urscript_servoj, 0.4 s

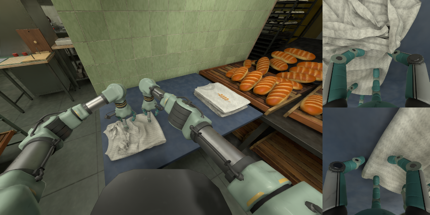R joints 78 -18 -68 23 95 -107 -44, 614 74 22, 0 0 -100, -44 90 0, 62, tips 0 -39 147, 34 19 146, -34 20 147. L joints 67 34 -66 86 112 -122 -20, 553 218 26, 0 0 -100, 33 94 0, 62, tips 0 39 147, 34 -20 146, -34 -20 147. Torso joints 320. Base. Head 0 42. Camera 110 2 561, 74 0 -67, 0 -100 0
servoj([1.3538, -0.3078, -1.1843, 0.3942, 1.6668, -1.8623, -0.7662]) # right
rq_move(144) # right
set_thumb([0.000, -0.039, 0.147]) # right
set_index([0.034, 0.019, 0.146]) # right
set_middle([-0.034, 0.020, 0.147]) # right
servoj([1.1724, 0.5955, -1.1519, 1.5087, 1.9605, -2.1335, -0.3531]) # left
rq_move(144) # left
set_thumb([0.000, 0.039, 0.147]) # left
set_index([0.034, -0.020, 0.146]) # left
set_middle([-0.034, -0.020, 0.147]) # left
set_torso([0.320])
set_base([0.000, 0.000, 0.0000])
set_head([0.0001, 0.7345])

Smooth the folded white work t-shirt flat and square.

servoj([1.3514, -0.3120, -1.1878, 0.3857, 1.6599, -1.8516, -0.7718]) # right
rq_move(142) # right
set_index([0.033, 0.020, 0.147]) # right
servoj([1.1639, 0.6283, -1.1481, 1.5358, 1.9648, -2.1298, -0.3596]) # left
rq_move(142) # left
set_index([0.035, -0.020, 0.147]) # left
